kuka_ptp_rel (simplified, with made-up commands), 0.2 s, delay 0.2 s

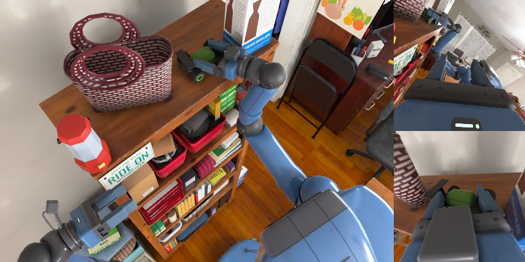R joints 6 101 92 23 -109 5, 605 -184 1889, 95 27 -12, 28 -96 1, 80. L joints 39 101 70 134 -97 -159, 401 272 1904, -8 -100 0, -88 7 46, 57. Torso joints 830. Camera 115 292 2627, 36 -32 -87, -68 -73 -2

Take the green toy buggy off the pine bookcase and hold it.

R: PTP_REL {A1 -0.09, A2 -0.02, A3 -0.09, A4 -0.11, A5 0.09, A6 -0.07}
L: PTP_REL {A1 0.03, A2 -0.01, A3 -0.05, A4 0.03, A5 -0.03, A6 -0.04}
